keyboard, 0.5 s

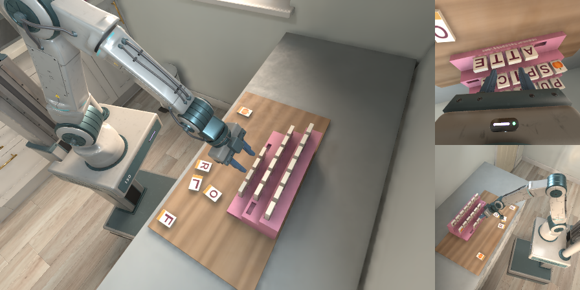R 19 598 336, 53 84 -13, 51 -19 84, 47. Base. Camera 718, -9 83 55, 99 11 0

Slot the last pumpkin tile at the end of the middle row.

> d13 f25 w141 i20 q2 j27 x1
